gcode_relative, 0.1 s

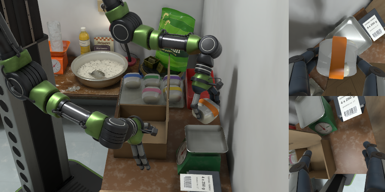R 582 -6 187, 17 44 -88, 40 -85 -35, 126, tips 0 -75 146, 12 74 147, -12 74 147. L 657 252 225, 28 -2 -96, -14 -99 -2, 68, tips 0 44 145, 12 -42 146, -12 -39 147. Base. Camera 1142 -751 1098, -49 63 -60, 79 61 0

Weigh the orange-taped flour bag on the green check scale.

T2 G91 G1 X10.6 Y-10.9 Z-11.2 A0.0 B-0.3 C-0.9 S53.1
